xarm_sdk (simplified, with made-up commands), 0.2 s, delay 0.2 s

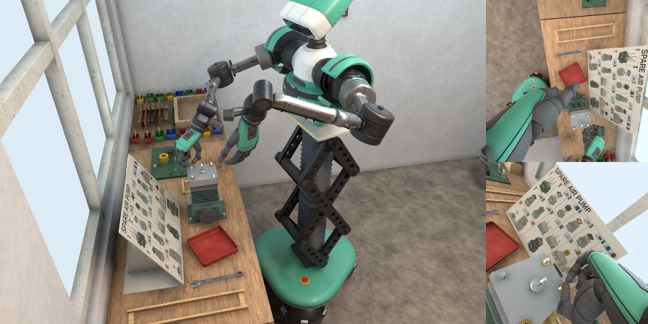R 544 23 205, 1 0 -100, 97 25 1, 4, tips 17 32 107, 18 59 108, 7 44 65, -10 42 58, -22 41 53. L 501 302 450, 32 -85 -41, 8 -41 91, 10, tips 69 -88 87, 29 -109 120, 5 -116 127, -18 -110 121, -41 -93 104. Base. Camera 838 1257 1057, -31 -77 -56, -91 40 -4
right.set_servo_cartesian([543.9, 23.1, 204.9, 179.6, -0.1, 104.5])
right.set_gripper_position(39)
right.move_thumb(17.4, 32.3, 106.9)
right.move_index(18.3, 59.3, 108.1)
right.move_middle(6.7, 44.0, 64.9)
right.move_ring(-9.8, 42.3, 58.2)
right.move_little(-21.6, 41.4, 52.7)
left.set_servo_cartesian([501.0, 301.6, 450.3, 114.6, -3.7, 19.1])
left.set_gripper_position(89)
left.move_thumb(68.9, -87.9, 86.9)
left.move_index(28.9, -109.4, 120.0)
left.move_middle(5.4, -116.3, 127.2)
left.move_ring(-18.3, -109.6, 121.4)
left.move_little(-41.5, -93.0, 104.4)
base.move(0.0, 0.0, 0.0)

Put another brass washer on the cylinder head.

right.set_servo_cartesian([544.7, 24.0, 200.9, 179.6, -0.1, 104.5])
right.set_gripper_position(0)
right.move_thumb(17.5, 36.2, 104.9)
right.move_index(18.6, 54.8, 105.8)
right.move_middle(6.7, 44.0, 64.8)
right.move_ring(-9.9, 42.4, 58.0)
right.move_little(-21.3, 41.5, 52.7)
left.set_servo_cartesian([501.1, 301.7, 450.3, 114.6, -3.7, 19.1])
left.set_gripper_position(86)
left.move_thumb(68.3, -87.2, 86.9)
left.move_index(28.8, -109.6, 120.0)
left.move_middle(5.4, -116.5, 127.2)
left.move_ring(-18.3, -109.8, 121.3)
left.move_little(-41.3, -92.6, 104.5)
base.move(0.0, -0.1, 0.0)
